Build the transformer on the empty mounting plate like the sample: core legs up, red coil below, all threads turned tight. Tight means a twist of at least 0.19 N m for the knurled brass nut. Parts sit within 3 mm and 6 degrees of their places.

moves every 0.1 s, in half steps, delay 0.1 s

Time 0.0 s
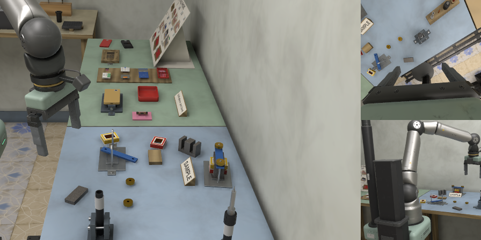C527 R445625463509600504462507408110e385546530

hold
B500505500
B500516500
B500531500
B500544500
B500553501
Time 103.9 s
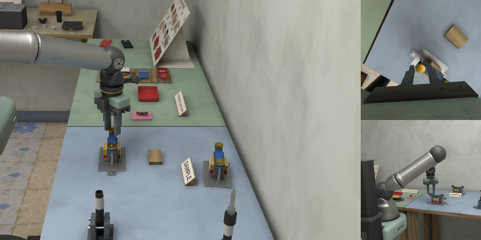C527 R460668551500600501582500443033e390585498

R500500500500394500500
R500500500500394500500
R500500500500394500500e507540483
R500500500500394500500
R500502500500394500500
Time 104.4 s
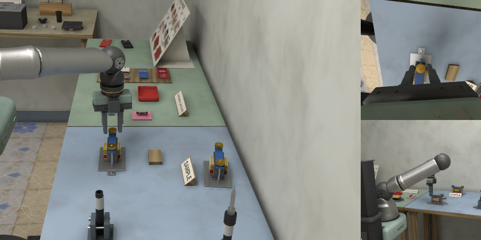C527 R460668551500600501592500539033e392596493

R499500502500404500467e507532488
R500500500500462500500
R500500500500526500500
R500502500500572500500
R500502500500596500500e493470511
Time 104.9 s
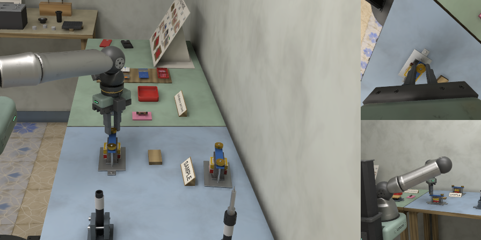C527 R460667551500600501574500567024e393601491

R500502500498606501500
R499502498500606500500e494464516
R500502500500606500500
R500502500500608500500
R500502500500606500500e494464523
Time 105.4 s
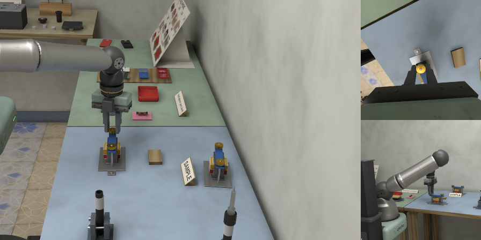C527 R460668551500600501596500473024e391591495

R499500498500606500500
R499500498501606502500
R500500500499606502500e498460530
R500500500498606501500
R500500500500606500500
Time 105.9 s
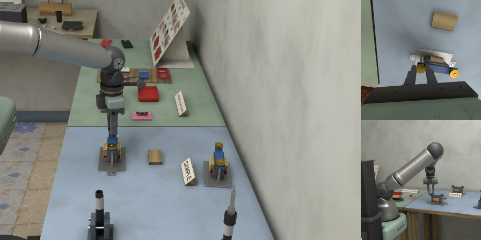C527 R460668551500600501528501404024e390580502

R499500498500606500500
R499500498498606501500e496464537
R499500498498606501500
R500500500501606502500
R500500500501606502500
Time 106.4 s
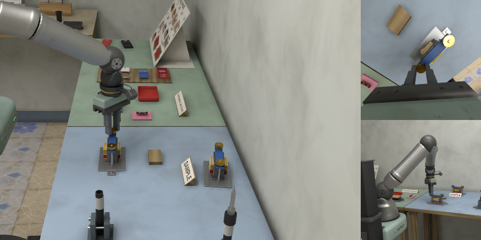C527 R460668551500600501433501426024e389569512

R499500498498606501500
R499500498498606501500e500472542
R499500498498606501500
R500500500501606502500
R500500500501598502500
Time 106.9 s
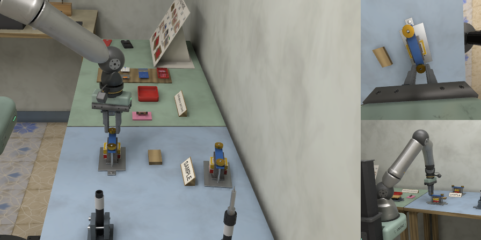C527 R460668551500600500402500518023e388561524

R499500498500560500500
R499500498498520501500
hold
R500500500500500500500
hold
R500500500500492500510
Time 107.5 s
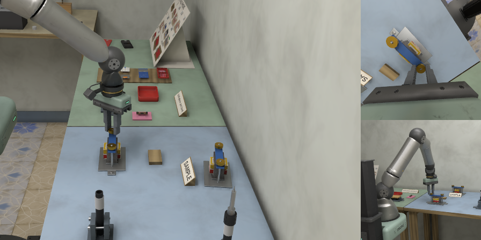C527 R460668551500600500415500553023e388558530

R499500498500456500500
R500500500500418500500e499520463
R502500499500402500500
R502500499500398500500
R500500500500398500500
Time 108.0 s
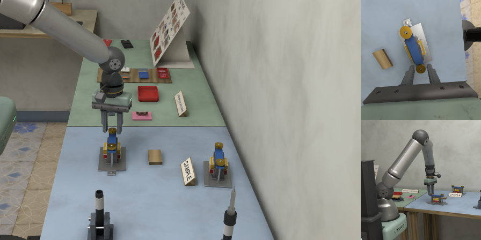C527 R460668551500600500400500504033e388561524

R498502501500400500500e501528456
R498502501500398500500
R500500500500398500500
R500500500500400500500
R500500500502400499500e502540458
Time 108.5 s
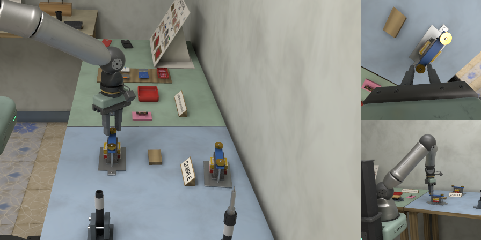C527 R460668551500600500441500419033e389569513

R500500500502398499500
R500500500500398500500
R500502500499400498500e505540467
R500502500500400500500
R500500500500398500500
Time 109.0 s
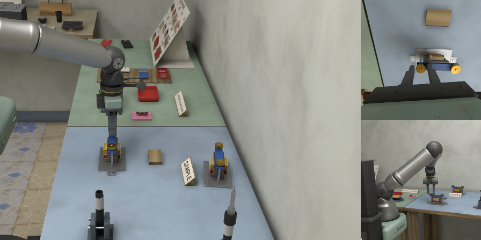C527 R460668551500600500533500406033e390580502

R501500502500398500500e507542473
R500500500500398500500
R502500499500398500500
R500500500500400500500
R500502500500400500500e506542479
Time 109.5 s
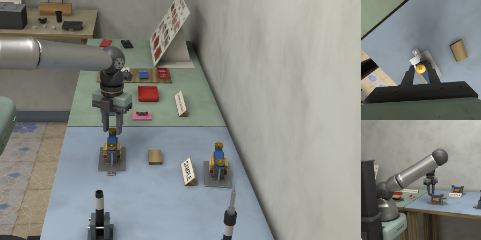C527 R460668551500600500597500475033e391590496

R500502500500398500500
R500500500500398500500
R500500500500398500500e507536488
R500500500500410500467
R500500500500464500500
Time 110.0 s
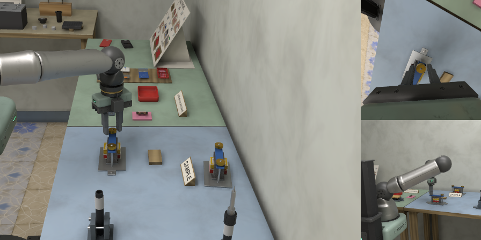C527 R460668551500600500575500566033e393601491

R498500501500528500500
R498500501501572502500e498480507
R498500501501596502500
R498500501500606500500
R500500500498608501500e494462516
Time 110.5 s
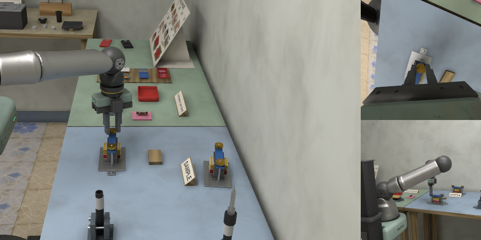C527 R460668551500600501591500542024e392598492

R500500500500608500500
R500500500500606500500
R500500500500606500500e494460523
R500500500500606500500
R502500499500606500500
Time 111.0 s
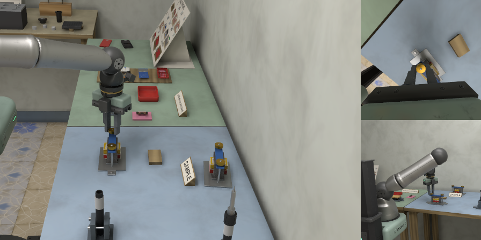C527 R460668551500600500583500445024e391587497

R502500499501608502500e496462528
R502500499500608500500
R502500499500606500500
R502500499498606501500e498462536
R502500499498606501500
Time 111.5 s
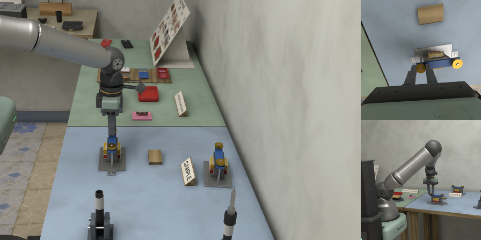C527 R460668551500600501496501400024e389576506

R502500499498606501500
R501500498498606501500
R501500498498606501500e498468540
R501500498498606501500
R501500498498606501500
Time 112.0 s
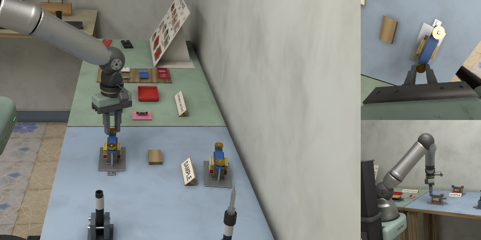C527 R460668552500600501413500451024e389566517

R501500498498608501500
R501500498500606500500
R499500498500594500510e500482534
R499500498498538501509
R499500498498474501500
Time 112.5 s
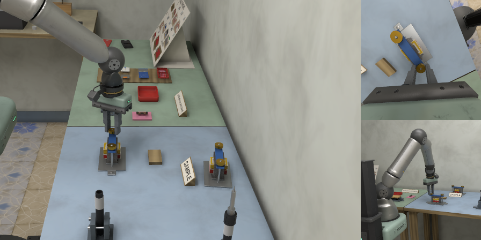C527 R460668551500600501412500548034e388559528

R500500500500428500500
R500500500500404500500
R500500500500396500500e501528454
R500500500500394500500
R499500498500394500500
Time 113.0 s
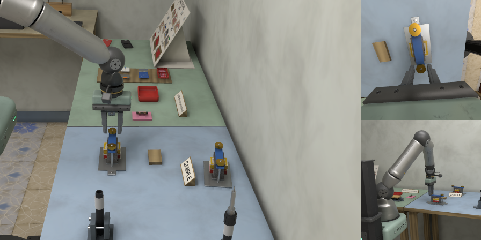C527 R460668552500600500401500483033e389563521

R500500500500394500500
R500502500500394500500e503538455
R500502500500394500500
R500500500500394500500
R500500500500396500500e505540461
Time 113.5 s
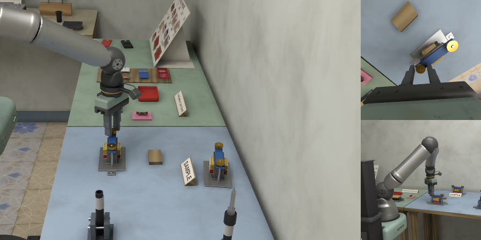C527 R460668551500600500463500407033e389572509

R500500500500396500500
R500502500500394500500
R501502502500394500500e505544467
R500500500502394499500
R499500498502394499500
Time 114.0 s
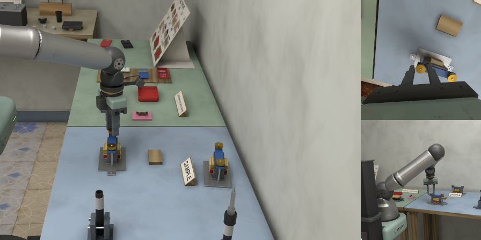C527 R460668551500600500559500420033e391584500

R500500500500394500500
R501500502500394500500e509542481
R500500500500394500500
R499500498500394500500
R500500500500394500500e508538485
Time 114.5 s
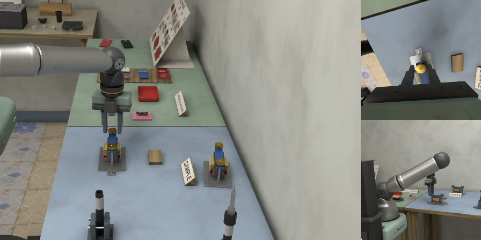C527 R460668551500600501600500508033e392595493

R500502500500394500500
R500502500500402500500
R501500502500440500500e504522493
R501500502500480500500
hold
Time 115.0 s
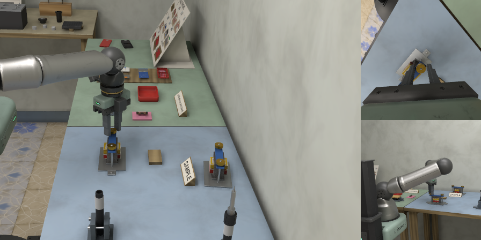C527 R460668551500600501558500581033e394603490

hold
R500500500500504500467
R500500500500514500500
R500500500500552500500
R500500500500590500500e494472508
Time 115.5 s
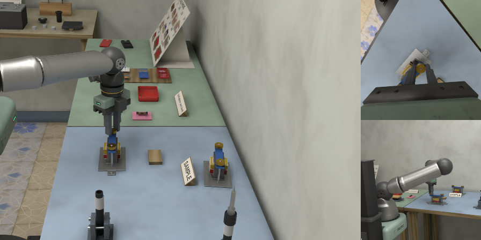C527 R460668551500600500561500579024e394603490

R500500500500606500500
R500500500500608500500
R500500500500608500500e492464515
R500500500500608500500
R500500500500610500500
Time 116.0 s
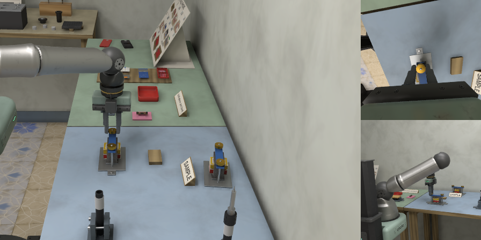C527 R460668551500600501600500496024e392593494

R500500500498610501500e496462522
R500500500499608502500
R500500500500608500500
R502500499500608500500
R502500499500608500500
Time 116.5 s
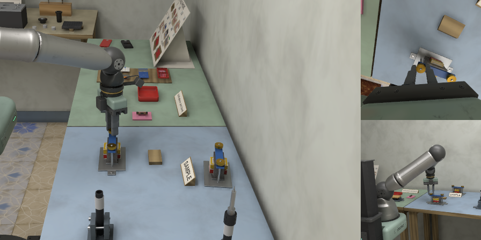C527 R460668551500600500547500411024e390582500

R502500499500610500500e495460533
R502500499498610501500
R502500499498608501500
R501500498498608501500e496464541
R501500498500608500500
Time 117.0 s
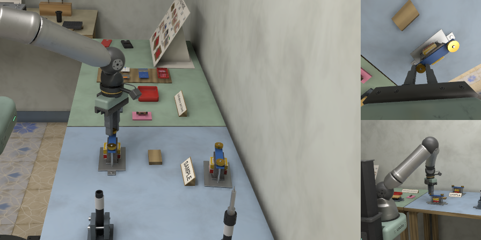C527 R460668552500600501447500415024e389571511

R501500498498608501500
R501500498498608501500e499468544
R501500498498610501500
R499500498498610501500
R499500498498596501510
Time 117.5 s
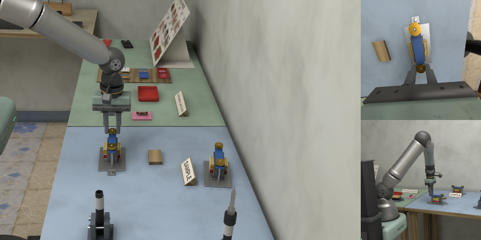C527 R460668552500600501400500503024e389562523

R499500498500538500509
R499500498500474500500e501508483
R500500500500430500500
R500500500500406500500
R500500500500396500500
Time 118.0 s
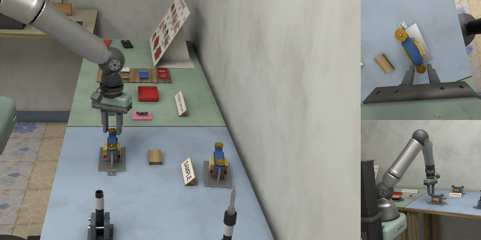C527 R460668551500600501401500517033e389561524

R500500500500396500500e501532456
R500500500500396500500
R500500500499396498500
R500500500499396498500e504536457
R500500500500396500500
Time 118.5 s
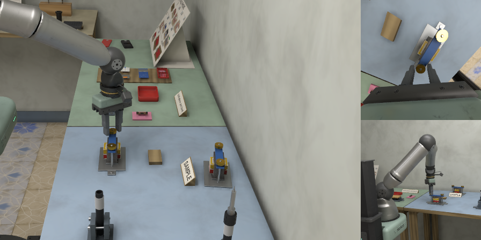C527 R460668551500600500432500427033e389569513

R500502500500398500500
R501502502500398500500
R500500500500396500500e504544465
R500500500500396500500
R500500500500396500500
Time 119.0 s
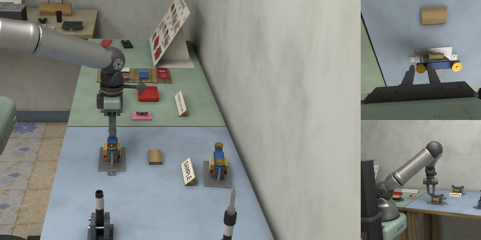C527 R460668551500600500524500403033e390580502

R500500500500396500500e506542471
R500502500500396500500
R500502500500396500500
R501500502500396500500e506540479
R500500500500398500500
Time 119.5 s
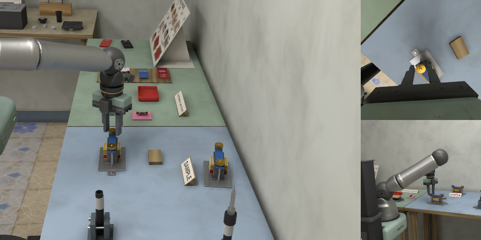C527 R460668551500600500595500468033e391591495

R500500500500398500500
R500500500500396500500e506538486
R500500500500396500500
R500500500500408500467
R500500500500464500500
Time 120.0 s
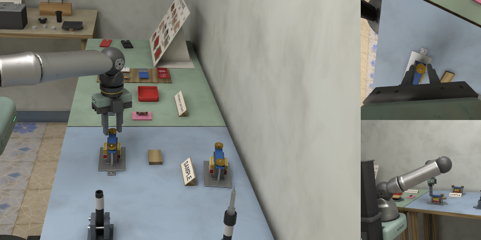C527 R460668551500600500579499561033e393601491

R500502500500526500500e501496502
R500502500500570500500
R500502500500594500500e497474509
R500502500501604502500
R500502500501604502500
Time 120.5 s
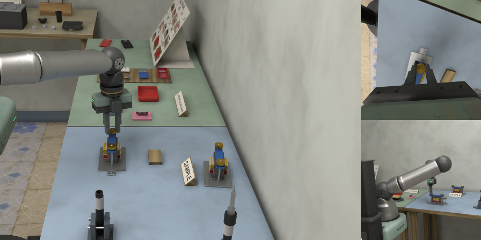C527 R460668551501600500592499538022e393599492

R500502500500604500500
R500502500498604501500e495464518
R500502500498604501500
R500502500500604500500
R500502500500604500500
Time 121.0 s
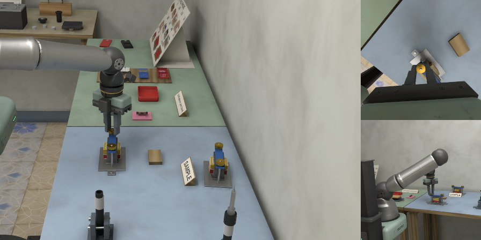C527 R460668551500600500582500443022e391588497

R500502500500604500500e495464526
R500502500500606500500
R500500500501608502500
R502500499500606500500e497462532
R502500499500604500500
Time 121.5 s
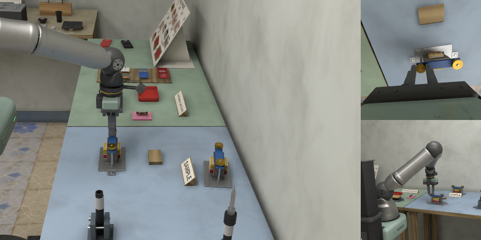C527 R460668551500600501497501400025e390577505

R499500498500604500500
R500500500498606501500
R500498500498606501500e498466540
R500498500500604500500
R500498500500604500500
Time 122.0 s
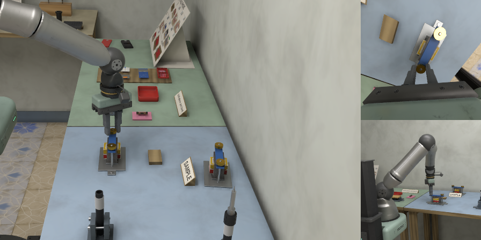C527 R460668551500600500415500448024e389567515

R500500500501604502500
R500500500500604500500
R500498500500598500500
R500498500500560500500e501490518
R499498498500520500500
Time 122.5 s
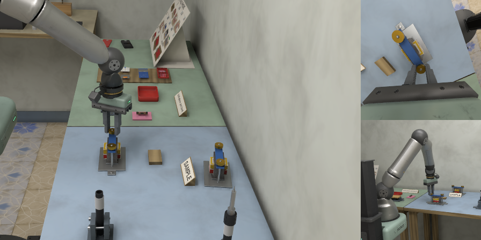C527 R460668551500600500409500541024e389559527

R499498498500504500500
hold
R499498498500502500514
hold
hold
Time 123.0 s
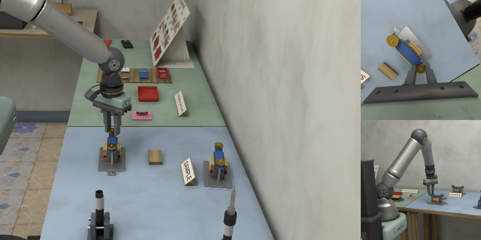C527 R460668551500600501413500549025e389559527

hold
hold
R500486500500498500500
R501474498500496500500
R502476487500486500500
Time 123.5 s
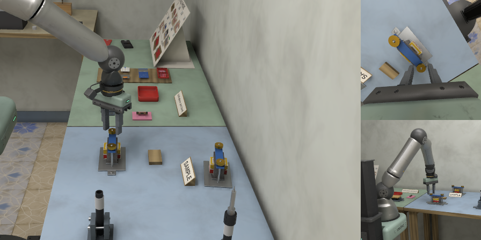C527 R460666551501600500413500549037e388559527

R504484478501474502500
R502492472501468502500
R504498472500464500500
R503500470499464498500
R503500470500466500500
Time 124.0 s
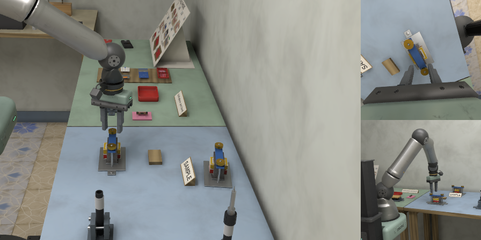C527 R461663544500600501403500523037e385559523

R503500470498466501500
R505500469498466501500
R503500470500466500500
R503502470500466500500e493518469
R503500470500466500500
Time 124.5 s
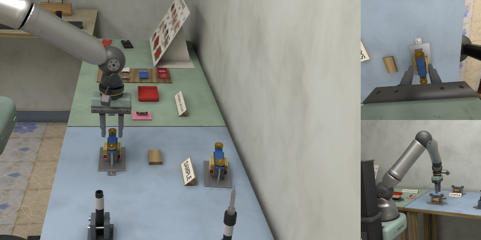C527 R462663536500600500400500491037e384563517

R503500470500466500500
R504508472500468500500
R503516476500474500500
R502522487500484500500
R501524496
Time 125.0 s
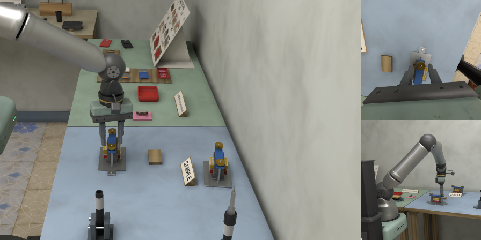C527 R463665529500600500407500463037e383568510

R500516500
hold
R500502500
hold
hold
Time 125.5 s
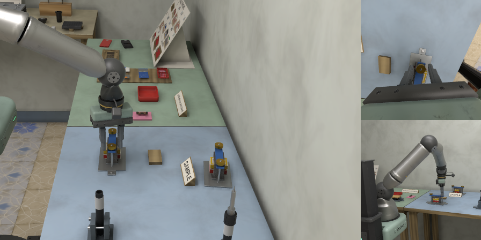C527 R463668528500600500408500462037e384570509

hold
R500500500500458500496
R500500500500414500500e494528466
R500500500500400500500
R500500500500400500500
R501500502500400500500
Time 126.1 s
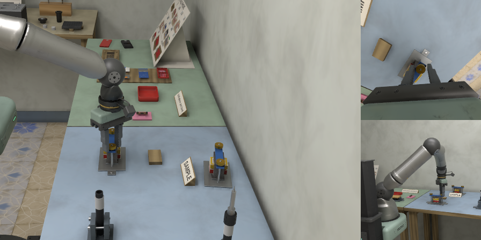C527 R463668528500600500438500421033e384574503

R500500500500400500500e496538466
R500500500500400500500
R500500500500400500500
R498500501500400500500
R498500501501412502467e499536475
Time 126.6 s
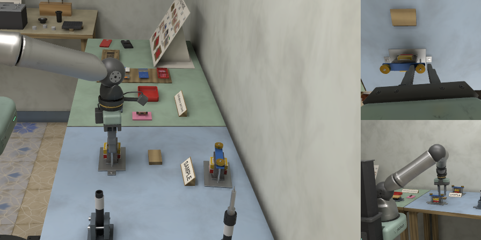C527 R463668528500600499529499404033e383584495

R500500500501466502500
R502502499500528500500
R502502499499572498500
R502502499500596500500
R502502499500606500500e502464527
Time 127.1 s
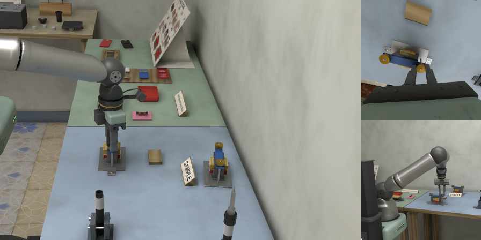C527 R463668529500600500539500408022e383585494

R502502499500608500500
R499502498500610500500
R499500498498608501500e502464535
R500500500498606501500
R500500500500606500500
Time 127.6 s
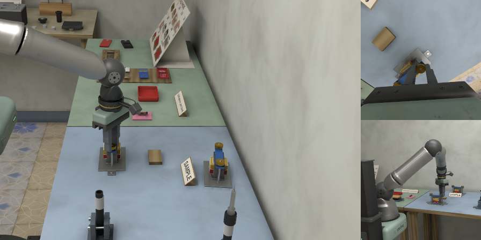C527 R463668529500600500443500418024e384575502

R500498500500606500500
R500498500498606501500e505470538
R500498500498606501500
R500500500500606500500
R500500500500606500500
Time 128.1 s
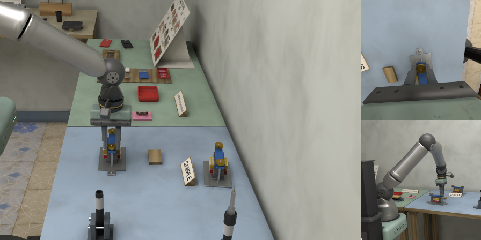C527 R463668529500600500400500504024e385567513

R500500500500598500500e508480533
R502498499500560500500
R502498499500520500500
hold
hold
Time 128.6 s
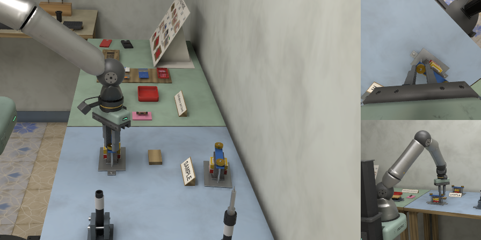C527 R463668529500600500424500565023e386562520

R502498499500500500516
hold
hold
hold
hold
R500488500
